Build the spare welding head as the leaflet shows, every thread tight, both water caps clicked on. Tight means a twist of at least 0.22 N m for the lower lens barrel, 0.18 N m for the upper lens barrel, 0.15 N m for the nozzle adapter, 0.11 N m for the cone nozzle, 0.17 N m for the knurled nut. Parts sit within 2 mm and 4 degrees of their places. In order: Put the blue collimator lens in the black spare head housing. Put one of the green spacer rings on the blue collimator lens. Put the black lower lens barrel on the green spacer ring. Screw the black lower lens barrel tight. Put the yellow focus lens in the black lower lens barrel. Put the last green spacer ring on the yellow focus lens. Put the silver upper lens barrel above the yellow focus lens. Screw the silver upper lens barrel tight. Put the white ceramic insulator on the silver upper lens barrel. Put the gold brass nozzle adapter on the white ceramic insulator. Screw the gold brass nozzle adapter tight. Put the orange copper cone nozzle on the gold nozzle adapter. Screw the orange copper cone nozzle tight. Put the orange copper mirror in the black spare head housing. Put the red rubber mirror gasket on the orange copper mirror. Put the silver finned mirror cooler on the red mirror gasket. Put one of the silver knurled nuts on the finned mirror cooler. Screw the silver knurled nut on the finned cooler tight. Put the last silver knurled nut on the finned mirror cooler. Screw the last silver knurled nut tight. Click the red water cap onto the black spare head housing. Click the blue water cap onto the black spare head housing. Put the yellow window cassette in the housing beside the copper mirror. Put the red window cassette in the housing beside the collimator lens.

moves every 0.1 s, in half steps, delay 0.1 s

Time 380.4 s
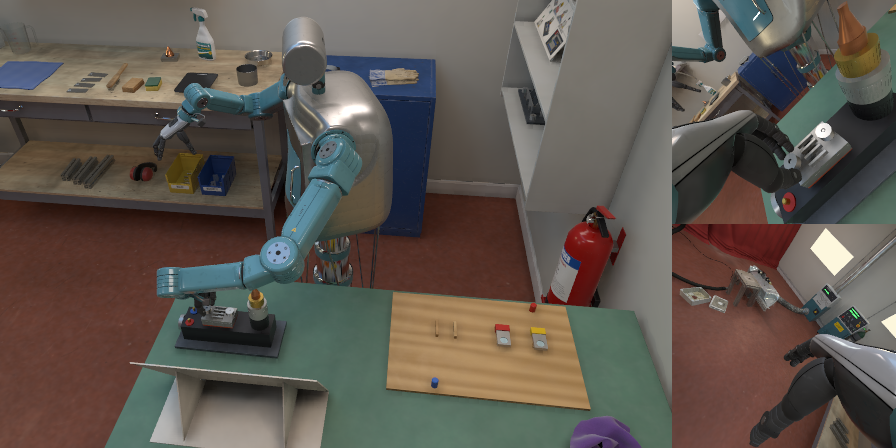C540 R353762659500600500403500475096t515488623i521606624m504606625e421746713 L399794511500600499489499401026t515474625i524433625m506434626e460733490

L501500498502394501500t500499500
L503500500500398500500i499499500e580472469
L502500501499404502500
L500500503500414503500
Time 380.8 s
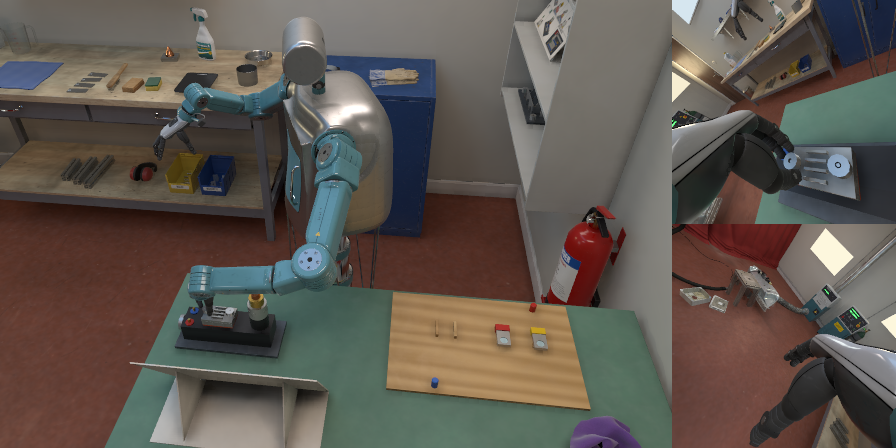C540 R353762659500600500403500475096t515488623i521606624m504606625e421746713 L399794511501600499561498421027t515474624i524433625m506432626e479730482

L500500503502422501500
L502500501502424501500t500501500
L502500501502422501500
L500500500500420500500
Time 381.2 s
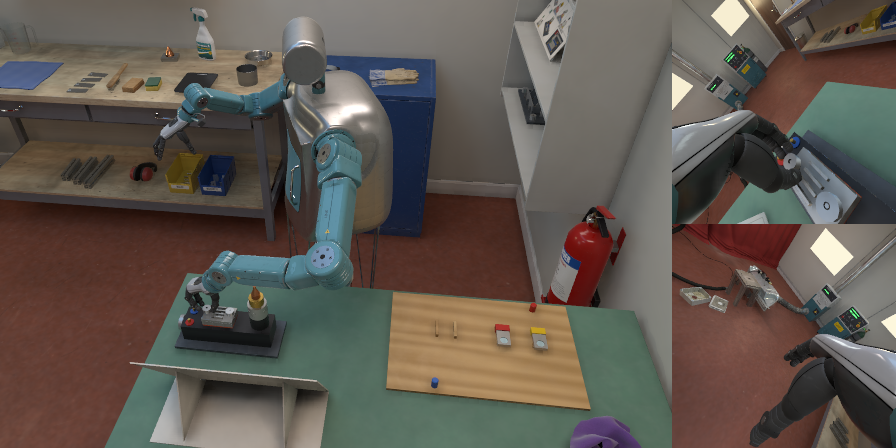C540 R353762659500600500403500475096t515488623i521606624m504606625e421746713 L399794511501600500595499469027t515474625i523432625m506432626e487727480

L497500500499412502500
L496498499499402502500
L498498499499394502500
L498500499497392500500
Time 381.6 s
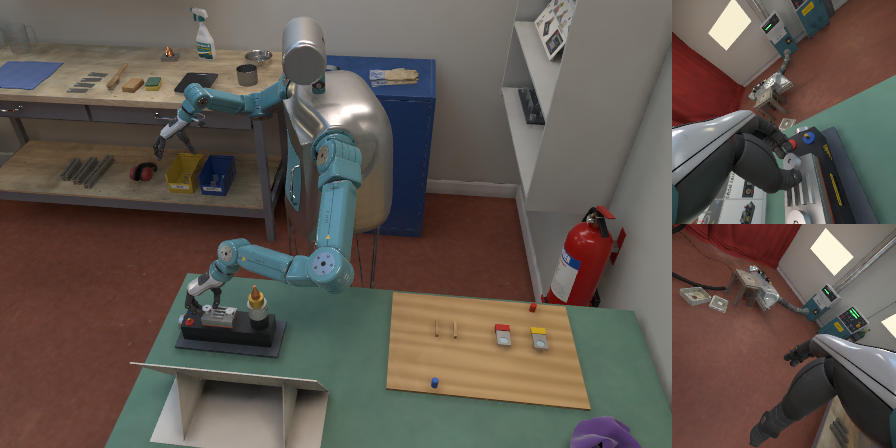C540 R353762659500600500403500475096t515488623i521606624m504606625e421746713 L399794511501600500595499532028t515475625i523432625m506432626e486735484

L500502500498392499500
L500500500498394499500
L500500503498424499500
L502502504498466499500
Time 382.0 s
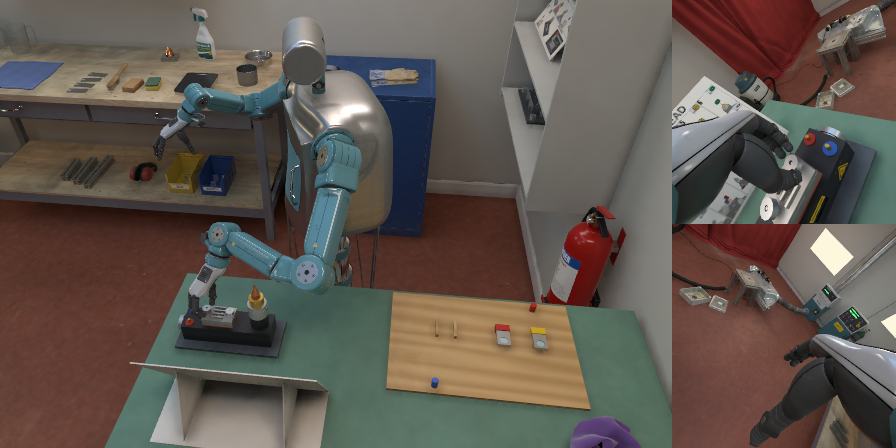C540 R353762659500600500403500475096t515488623i521606624m504606625e421746713 L399794511499600500545500590028t515475625i523432625m506432626e474750496

L502502501
hold
Lt500498500i500501500m500502499
L500500500501502498500t500494500i500505500m500506499
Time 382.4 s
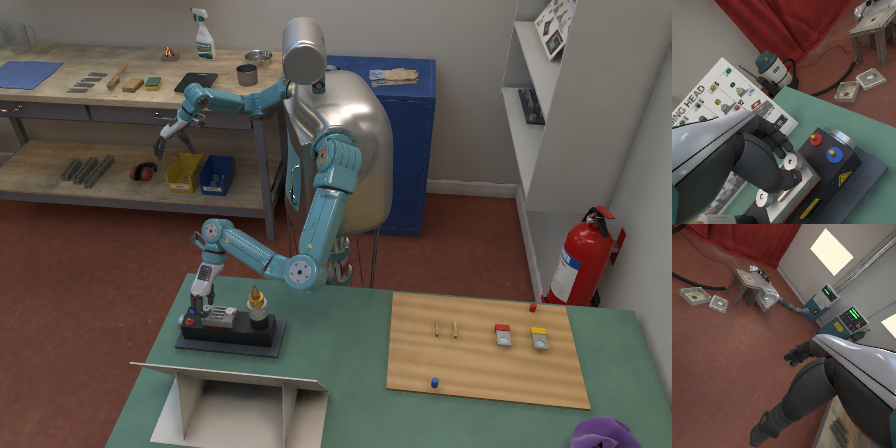C540 R353762659500600500403500475096t515488623i521606624m504606625e421746713 L399794511499600500531500595028t515475625i523432625m506432626e470752499

L500500500501506498500
L500500500500512500500t500495500i500505500m500505500
L501502498500518500500t500500499i500505500m500504500
L500502497500542500500i500505500m500499500
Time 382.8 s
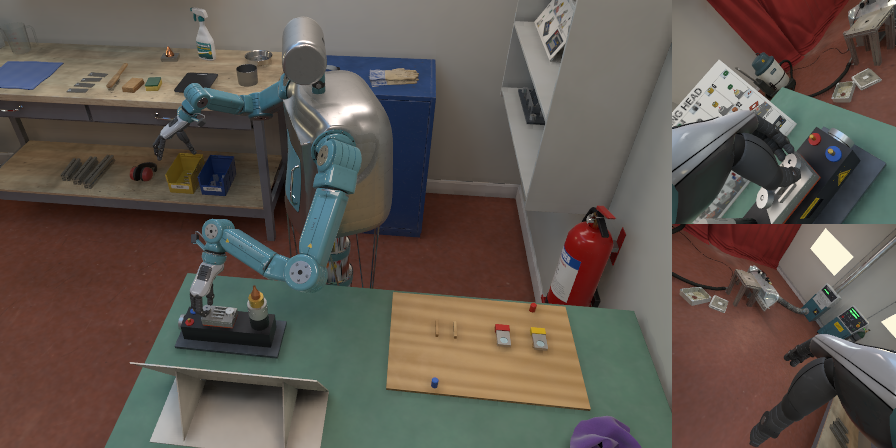C540 R353762659500600500403500475096t515488623i521606624m504606625e421746713 L399794511500600500535500594019t515471625i523437625m506437625e471752499

L500502500500572500500t500494498i500501499m500501499
L502502501500594500500t501487497i500502498m500503498
L502500501500602500500t501483496i499505498m500506498e559428440
L500500500500606500500i499507498m500506498
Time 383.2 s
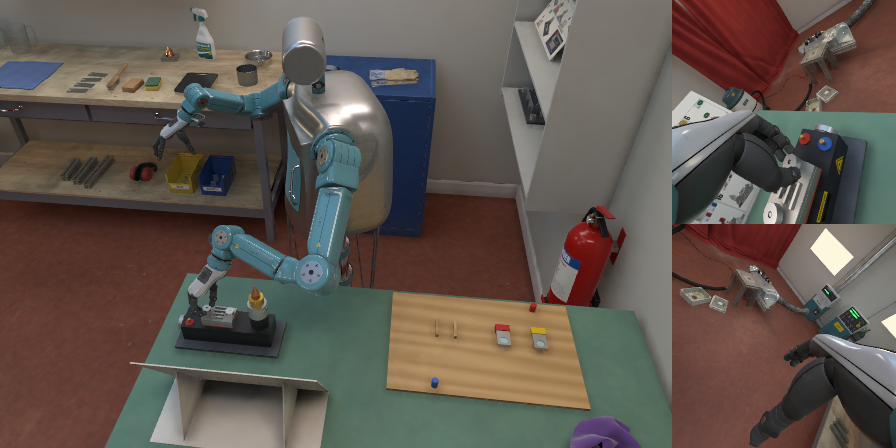C540 R353762659500600500403500475096t515488623i521606624m504606625e421746713 L399795511500600500573500568017t515470624i524438625m506438625e480745490

L500500500503606500500
L500500500503598500500
L500500500503586500500m500507497e497442478
L500500500503578500500e479442481
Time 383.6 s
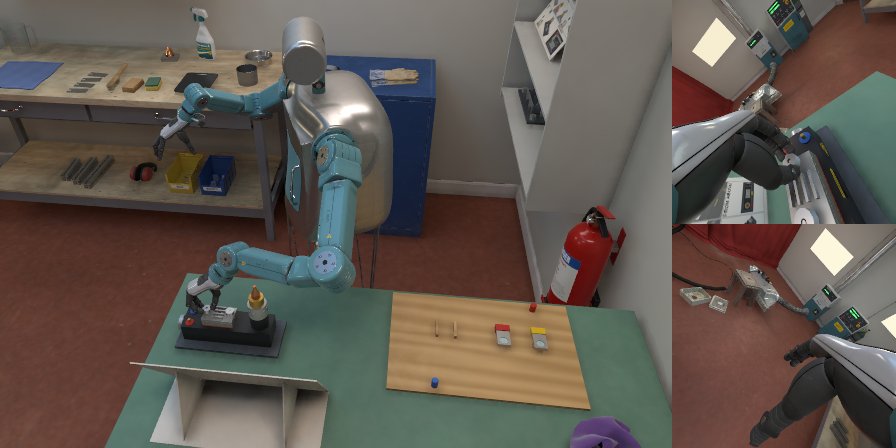C540 R353762659500600500403500475096t515488623i521606624m504606625e421746713 L399795511501600499600499499015t516468624i524438625m506438625e488731481

L498500499502574501500
L498500499500572500500
L500498500500572500500
L500498500500580500500
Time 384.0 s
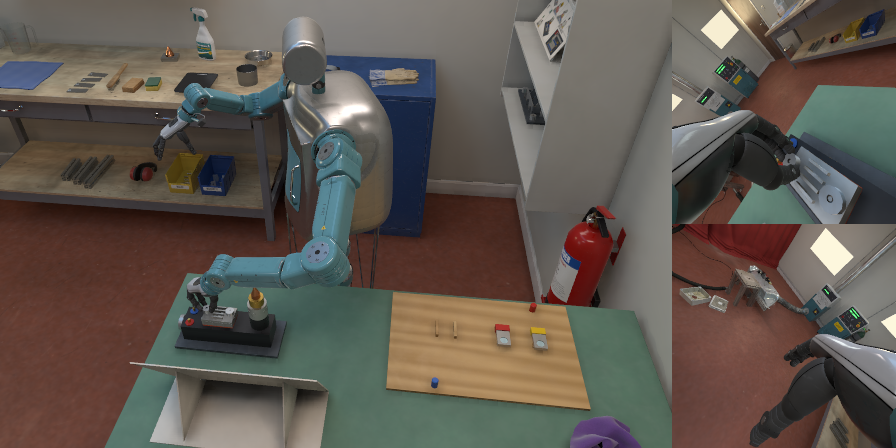C540 R353762659500600500403500475096t515488623i521606624m504606625e421746713 L399795511501600499585499447015t516468624i524438625m506438625e483723479

L500500500502590501500
L499500502502600501500
L499498502500606500500
L499498502500606500500
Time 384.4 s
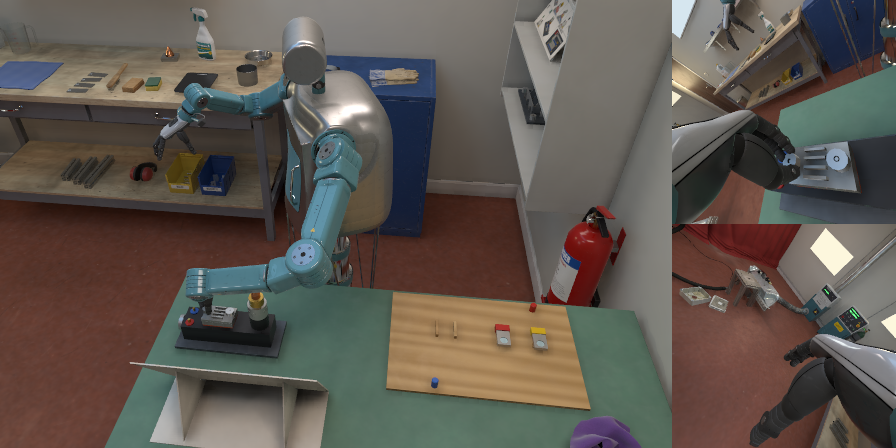C540 R353762659500600500403500475096t515488623i521606624m504606625e421746713 L399795511500600500536500407015t516468624i524438625m506438625e472728483

L500500503498606499500e402500548
L502500501498608499500
L502498501498606499500e415486553
L500498500498576499500
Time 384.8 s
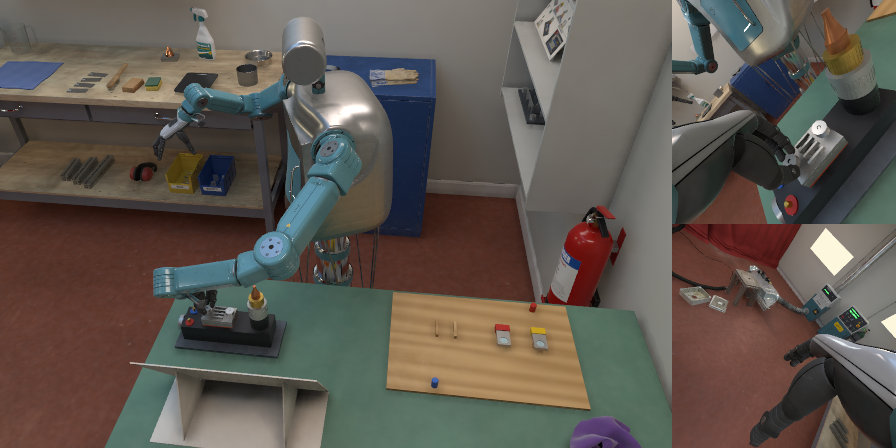C540 R353762659500600500403500475096t515488623i521606624m504606625e421746713 L399795511500600501460501409015t516468624i524439625m506438625e453729493

L500498500497534500500
hold
hold
L502498501498498499500t500488497i499506498m500506498
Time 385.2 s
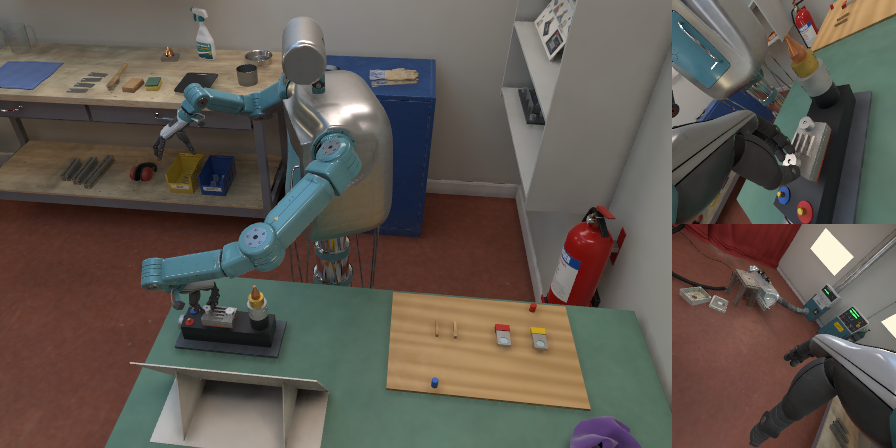C540 R353762659500600500403500475096t515488623i521606624m504606625e421746713 L399795511500600500431500427015t516469624i524439625m506438625e445728498

L502498501500492500500t500495499i499503499m500503499
L500498500500486500500t500501500i500499500m500499500
L500498500500476500500
L500498500500450500500t500501500i500498500m500498500
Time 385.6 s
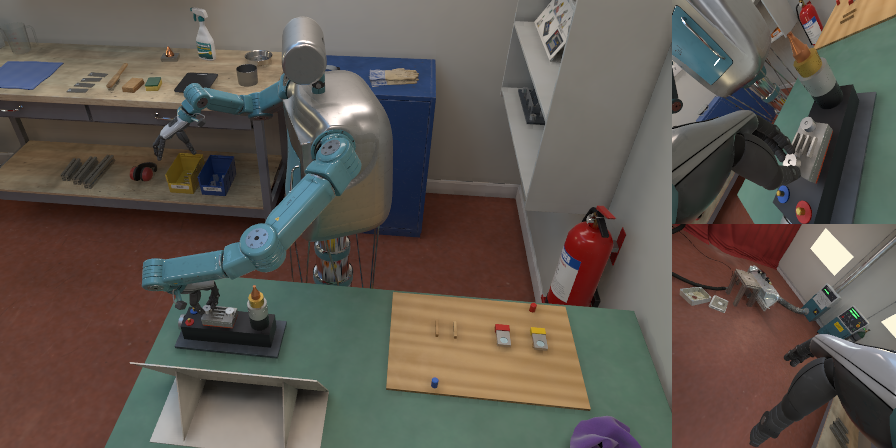C540 R353762659500600500403500475096t515488623i521606624m504606625e421746713 L399794511500600500435500424017t515470625i524438625m506438625e446728497

L500500500500420500500t501501500i500498500m500498500
L501500498500402500500t501503500i500496500m500496500e581500449
L501500498500396500500t501503500i500497500
L501500498502394501500
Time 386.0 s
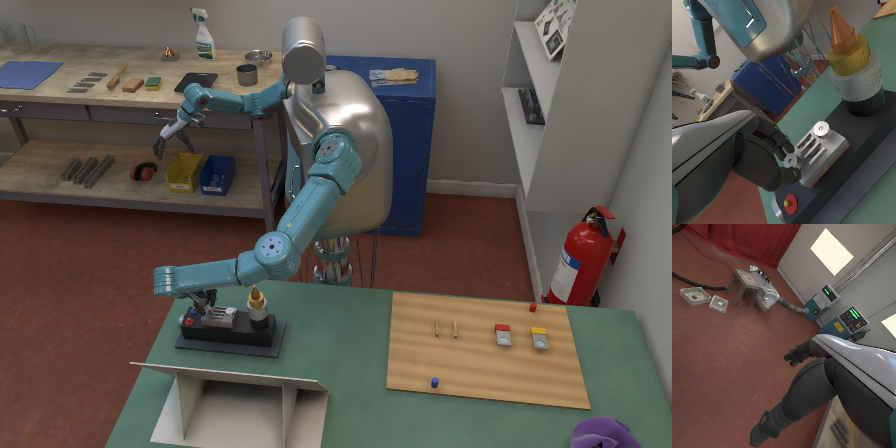C540 R353762659500600500403500475096t515488623i521606624m504606625e421746713 L398794511500600499482499402022t516472625i524435625m506435625e458729490

L500500500502394501500t500501500i500499500m500499500
L500500500502400501500t499500500m500499500e579474467
L502500501499408502500
L502500501499416502500
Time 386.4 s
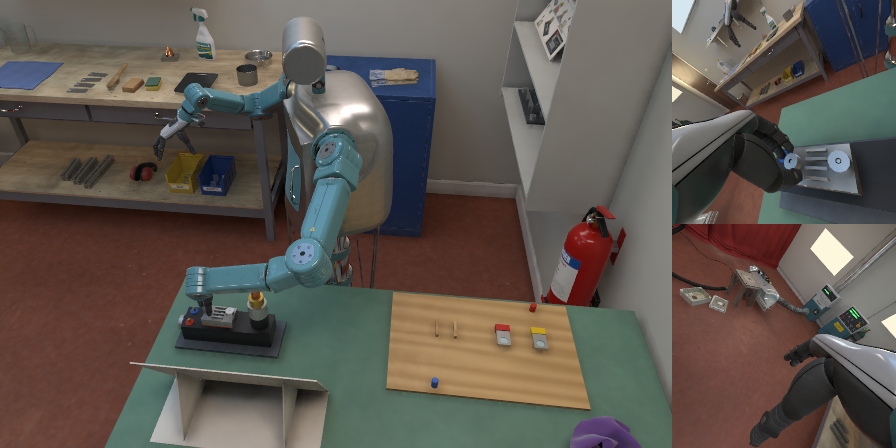C540 R353762659500600500403500475096t515488623i521606624m504606625e421746713 L399794511501600499554499416026t516474625i524433625m506433625e476726481

L502500501502424501500
L502500501502430501500
L500500503502430501500
L499500502502428501500i499499500
